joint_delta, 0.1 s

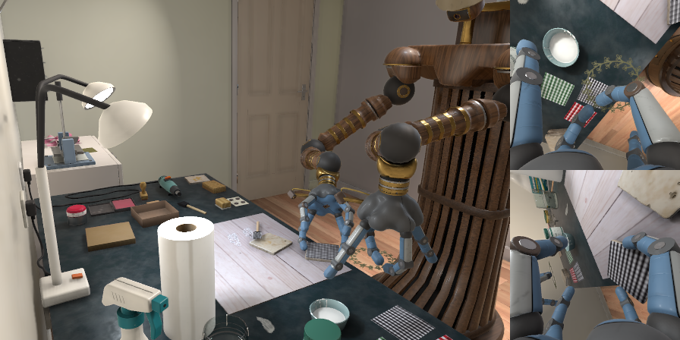R joints 29 53 -84 101 38 -48 -117, 754 167 68, 50 65 -57, -81 10 -58, 138, tips 0 -78 179, 78 1 179, 0 79 179, -78 0 179. L joints -18 73 70 74 -68 -104 29, 796 433 126, 0 0 -100, -18 -98 0, 13, tips 0 15 163, 131 0 170, 0 -17 163, -130 0 170. Torso joints 238. Camera 1395 972 568, -44 -85 -28, -89 45 2

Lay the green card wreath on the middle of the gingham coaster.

R513497491515508496495498i497506500m505498501r499500500 L500500500500500500500487t500497498i501500500m500506496r498500499
